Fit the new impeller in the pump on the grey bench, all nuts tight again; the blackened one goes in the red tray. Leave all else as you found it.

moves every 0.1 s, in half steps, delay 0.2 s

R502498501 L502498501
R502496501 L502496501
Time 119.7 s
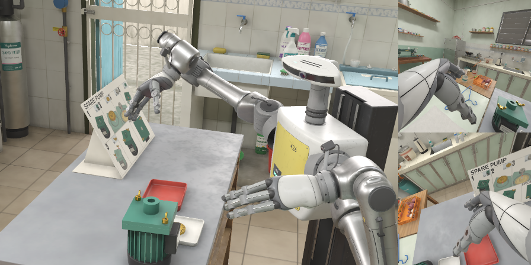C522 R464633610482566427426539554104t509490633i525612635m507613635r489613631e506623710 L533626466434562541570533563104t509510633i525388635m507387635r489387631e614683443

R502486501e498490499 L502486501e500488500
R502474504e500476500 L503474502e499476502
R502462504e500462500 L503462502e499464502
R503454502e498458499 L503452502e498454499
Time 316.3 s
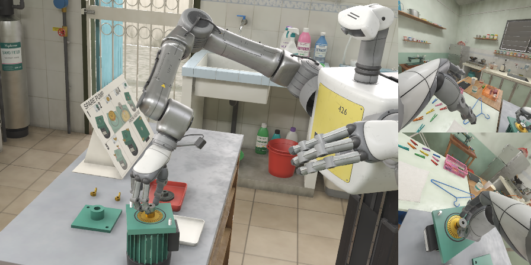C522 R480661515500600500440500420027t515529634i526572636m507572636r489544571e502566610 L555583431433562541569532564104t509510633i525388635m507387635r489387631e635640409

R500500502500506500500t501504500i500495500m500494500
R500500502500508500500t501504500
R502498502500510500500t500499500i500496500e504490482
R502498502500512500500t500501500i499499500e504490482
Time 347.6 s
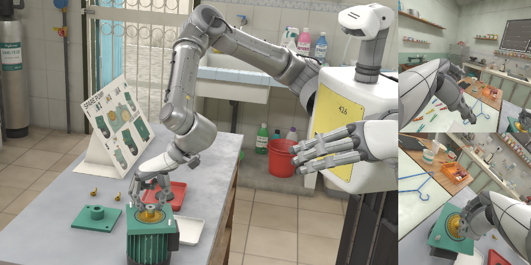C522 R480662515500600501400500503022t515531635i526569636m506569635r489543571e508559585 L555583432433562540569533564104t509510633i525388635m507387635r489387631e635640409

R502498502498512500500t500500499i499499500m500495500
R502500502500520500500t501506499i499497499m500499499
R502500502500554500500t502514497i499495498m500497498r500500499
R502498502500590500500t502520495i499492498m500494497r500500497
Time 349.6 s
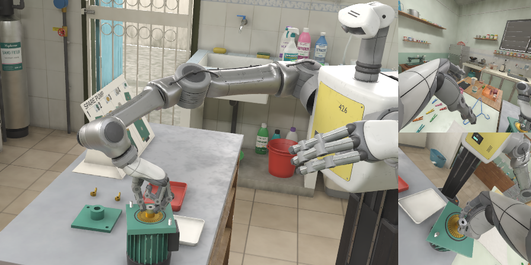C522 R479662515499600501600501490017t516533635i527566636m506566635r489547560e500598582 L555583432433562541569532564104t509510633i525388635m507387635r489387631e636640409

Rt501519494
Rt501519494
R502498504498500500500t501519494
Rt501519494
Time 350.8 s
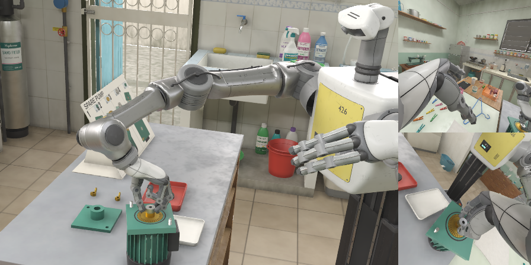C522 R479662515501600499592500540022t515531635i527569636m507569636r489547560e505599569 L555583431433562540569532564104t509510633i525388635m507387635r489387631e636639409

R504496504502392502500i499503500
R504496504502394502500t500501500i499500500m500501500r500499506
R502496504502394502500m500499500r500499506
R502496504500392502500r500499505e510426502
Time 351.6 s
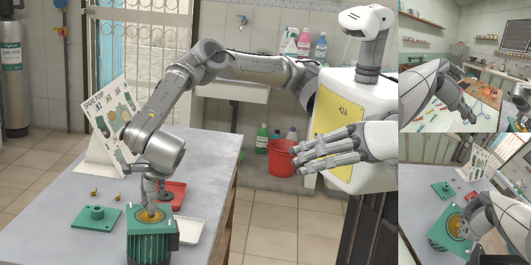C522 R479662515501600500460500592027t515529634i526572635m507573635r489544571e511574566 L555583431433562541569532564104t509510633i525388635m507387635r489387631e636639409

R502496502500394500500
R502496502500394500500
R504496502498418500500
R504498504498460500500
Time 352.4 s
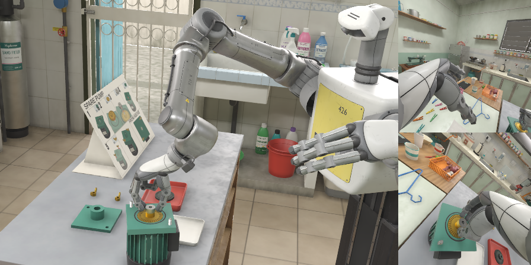C522 R480662515500600500402500519027t515529634i526572635m507573636r489544572e509561581 L555583431433562541569532564104t509510633i525388635m507387635r489387631e636639409

R502498504500506500500t501505500i500495500m500494500
R502498504500508500500i500495500m500494499
R500498502500510500500t500499500i500495500m500494500
R500498502500510500500t500501500i500499500m500499500e504502484
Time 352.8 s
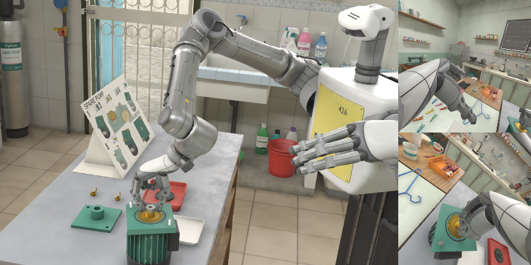C522 R480662515500600500402500522021t515531634i526568635m507568636r489544572e509561581 L555583432433562541569532564104t509510633i525388635m507387635r489387631e636639409

R502500502500514500500t501509498i499498499m500497498r500500499
R502498502500536500500t502516496i499496498m500495497r500500497
R502498502500570500500t502519494i499493497m500492496
R500498502500594500500t502518495i499493498r500500497
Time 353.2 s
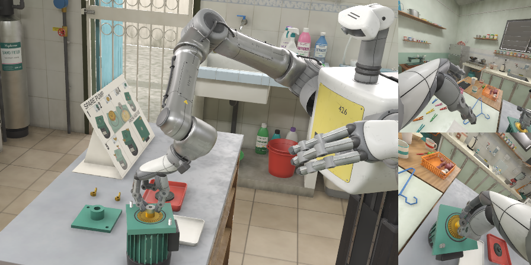C522 R479662515500600500407500536019t515532634i526567635m507567635r489544570e509562577 L555583431433562540569533564104t509510633i525388635m507387635r489387631e636639409

R500498502500602500500t502518495m499491497r500500497
R500498502500604500500t501517495r500500497
R500498502500604500500t501517495i498493498r500500497
R500498504500604500500t501517495r500501497
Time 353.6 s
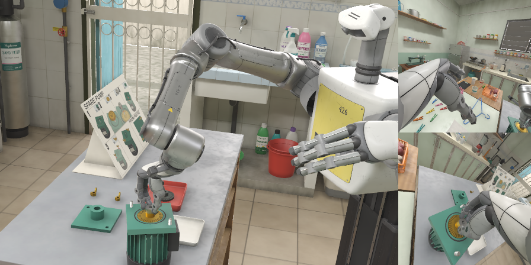C522 R480662515500600500453500588018t516533634i526567635m506567636r489544566e511572567 L555583431433562540569532564104t509510633i525388635m507387635r489387631e636639409

R502500504500604500500t501517495m500491496r500501497
R502500502500606500500t501517495r500501497
R502498502500606500500t501517495
R502498504500604500500t501516495i499491497r500501498
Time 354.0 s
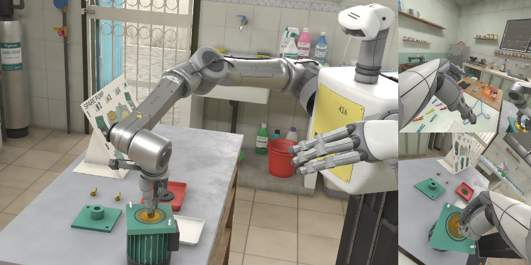C522 R479662515500600500527500596018t516533634i525567635m506567636r489545562e510587562 L555583431433562540569532564104t509510633i525388635m507387635r489387631e636639409

R502500504500604500500t501516495
R502500504498604500500t501516495r500501499
R502500504498604500500t501516495
R502500504498604500500t501516495e462506580
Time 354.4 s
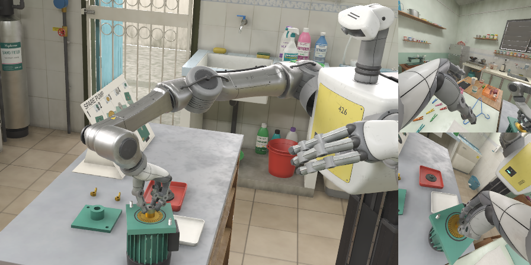C522 R479662515500600500586500551017t516534634i526567635m506567635r489546560e507598566 L555583431433562541569532564104t509510633i525388635m507387635r489387631e636639409

R502498504498604500500t501516495m500492497
R502498504498582500500t501516495
R502498504498542498500t501516495
R502498502t500516495
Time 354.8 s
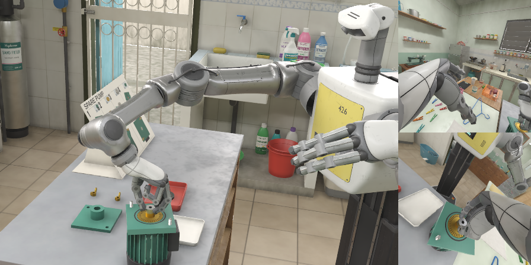C522 R479662515499600501599501484017t516533634i526567635m506566635r489546560e500597584 L555583432433562541569533564104t509510633i525388635m507387635r489387631e636640409

R502498502498502500500t500514496i498493498m500493497
Rt500511497i499494499m500495498
R502498502498500500500t500513496i498493498m500494497
R502498502498498500500t500507498i499496499m500497499
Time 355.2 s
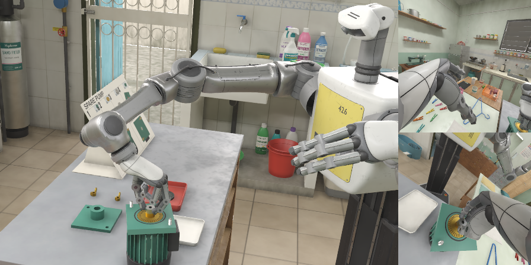C522 R479662515500600501598500479018t516533634i526567635m507566635r489546560e499597586 L555583431433562541569532564104t509510633i525388635m507387635r489387631e636640409

R502498502500494500500t500501500i500500499m500499500
R502498502500470500500t500499500m500501500
R502500502500434500500i500501500
R502500502500408502500t500499500m500501500
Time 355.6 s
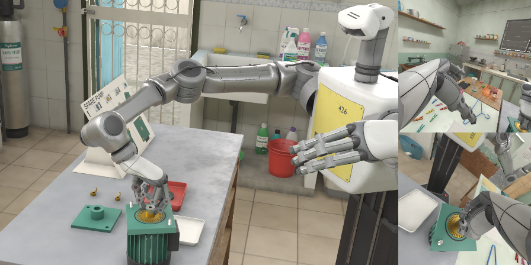C522 R479662515500600500599500488020t515532634i526569635m507567636r489546560e500598583 L555583432433562540569533564104t509510633i525388635m507387635r489387631e636639409

R504498504500398502500i500501500m500501500
R504496504502396502500t500497500i500502500m500503500
R502496506502396502500
R502496504502396502500
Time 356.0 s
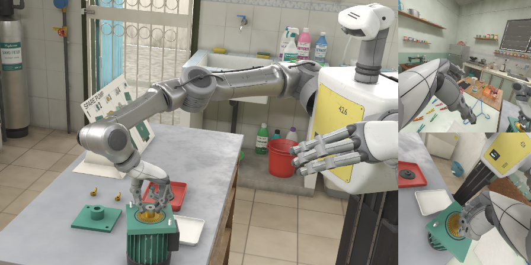C522 R479662515500600499584500555024t515531634i526571635m507570636r489546560e507598566 L555583431433562541569532564104t509510633i525388635m507387635r489387631e636639409

R502496504502396502500m500502500r500499504
R504496504502396502500i499500500m500501500r500499506
R502496504502396502500r500499506e512430500
R502496506502396502500r500499506
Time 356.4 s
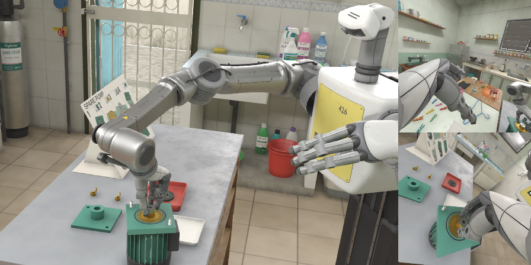C522 R479662515500600499523501597027t515529634i526572636m507572636r489545564e510587562 L555583431433562541569532564104t509510633i525388635m507387635r489387631e636639409

R502496504502396500500r500498505
R502496504500398500500
R502496502500398500500
R502496502500398500500r500500501
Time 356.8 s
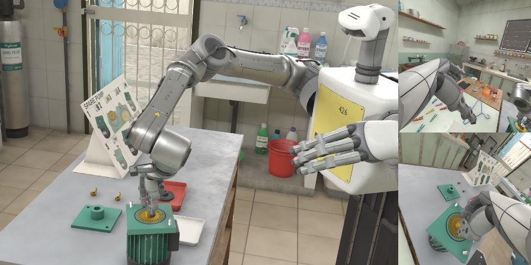C522 R479662515500600500449500586027t515529634i525572636m507572636r489543570e511572567 L555583431433562541569532564104t509510633i525388635m507387635r489387631e636639409

R502496502498398500500
R502498504498398500500e490460564
R502498504498398500500
R502498504498398500500
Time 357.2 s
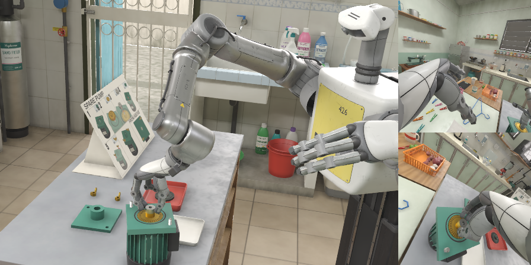C522 R479662515500600501404500528027t515529634i525572636m507572636r489543571e509561579 L555583431433562541569532564104t509510633i525388635m507387635r489387631e636639409

R502498502498398500500
R502496504498420500500
R500496504498462498500
R500498502498492498500
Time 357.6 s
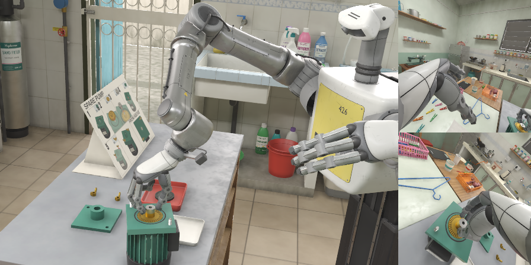C522 R480662515499600501409500459027t515529634i525572636m507572636r489543571e506559595 L555583432433562541569533564104t509510633i525388635m507387635r489387631e636639409

hold
hold
R500498504498500500500
Rt500502500i500498500m500498500
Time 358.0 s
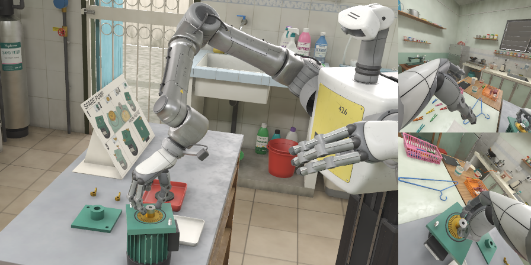C522 R480662515500600501410500455027t515529634i525572636m507572636r489543571e505560597 L555583431433562541569532564104t509510633i525388635m507387635r489387631e636640409

R502498504500504500500t501505500i500495500m500495500
R502498504500506500500i500495500m500495500
R502498502500508500500t500499500i500494500m500494500
R502500504500510500500t500499500i500499500m500494500
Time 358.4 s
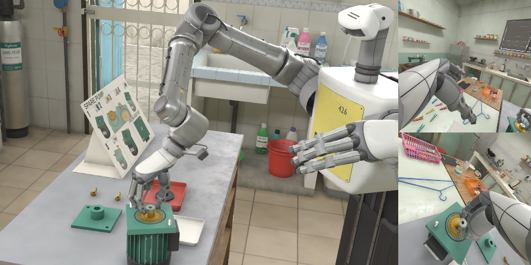C522 R479662515500600500410500457021t515531634i525568636m507568636r489543571e505559597 L555583432433562540569533564104t509510633i525388635m507387635r489387631e636639409

R502500504500512500500t501505499i500498499m500498499
R502500504500522500500t501512497i499495498m500496497r500500498
R502498502500554500500t502517495i499491497m500493496r500500497e512500444
R502498502500588500500t501518495i498490497m500492496r500500497
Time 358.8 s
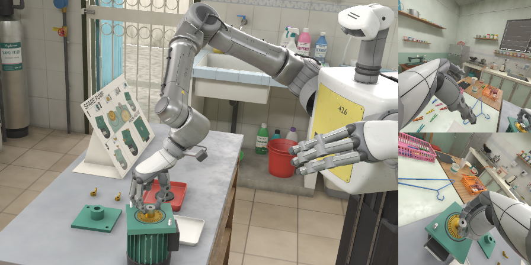C522 R479662515500600500406500467019t515532634i526567636m507566635r489543571e506559595 L555583431433562541569532564104t509510633i525388635m507387635r489387631e636639409

R502498500500606502500t501517495r500500497
R500498500502610502500t501517495r500500497
R500498502502610500500t501517495m499493497r500500497
R500498502500612500500t501517495i499492497r500500497
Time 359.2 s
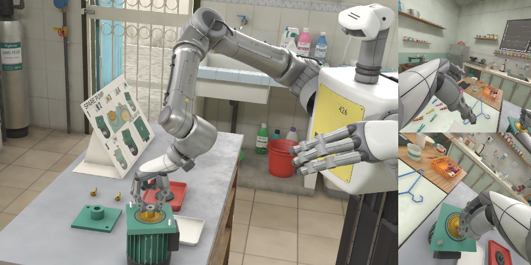C522 R479662515500600500407500536017t516532634i526566635m507565635r489543567e509562578 L555583431433562541569532564104t509510633i525388635m507387635r489387631e636639409

R500498502500612500500t501517495r500501497
R500498502500610500500t501517495r500501497
R500498502500610500500t501517495
R500498502500610500500t501517495r500501498
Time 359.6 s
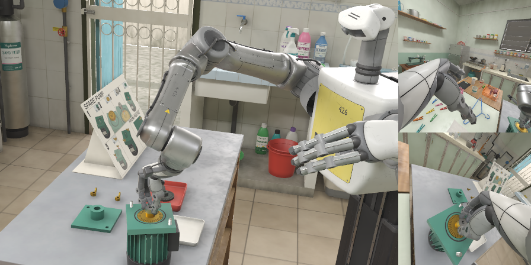C522 R480662515500600500462500592017t516532634i526566635m506565635r489544563e510574566 L555583431433562540569532564104t509510633i525388635m507387635r489387631e636639409

R500498502500610500500t501517495
R498498504500610500500t501517495r500502499
R500498504500610500500t501516495i498491497
R500498504500610500500t500516495
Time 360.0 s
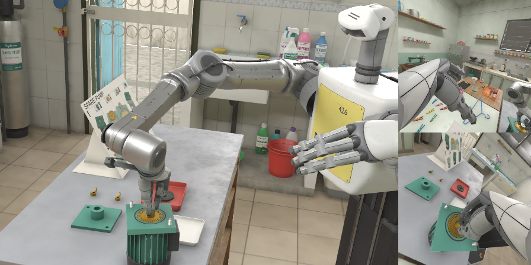C522 R480662515500600500539500592017t516533634i526566635m506566635r489546561e510590562 L555583431433562540569532564104t509510633i525388635m507387635r489387631e636639409

R500498504498610500500t500516495
R502498506498604500500t500515495
R502498506498568500500t500515495e478510542
R502498502498528498500t500516495
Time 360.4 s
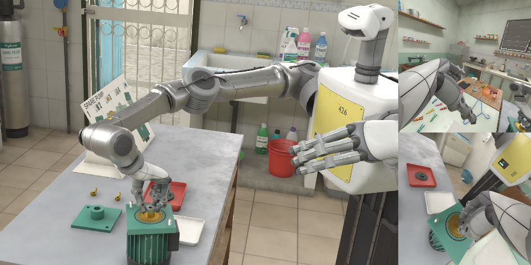C522 R479662515499600501593500538017t516533634i526565635m506567635r489547560e505599569 L555583431433562541569532564104t509510633i525388635m507387635r489387631e636639409

Rt500515495i498493498m500490496
Rt500515495
Rt500512497i498495499m500493498
R502498502498496500500t500504499i499498499m500498499
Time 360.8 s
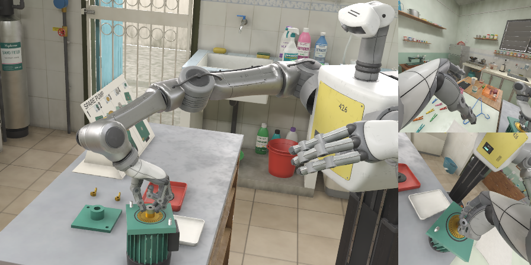C522 R479662515500600501596499526017t516534634i526565635m506567635r489547560e504599571 L555583431433562541569532564104t509510633i525388635m507387635r489387631e636640410

R502498502498486502500t500499500i500499500m499500500
R502498502500452502500i500500499m500501500
R504498502500416500500t500499500
R504498502500398500500t500499500i500500499m500501500
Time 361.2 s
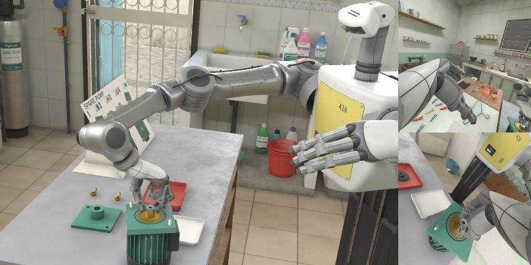C522 R479662515500600500591500541020t516532634i526567635m506569636r489547560e506599568 L555583432433562540569533564104t509510633i525388635m507387635r489387631e636640410

R502496504500392502500t500497500i500501500m500503500
R500494506502392502500t499494500i500507500m500507500r500499503
R502494506502394502500t498491500i499512500m500509499r500499506
R502494504502394500500t498489500i499513500m500510499r500499506
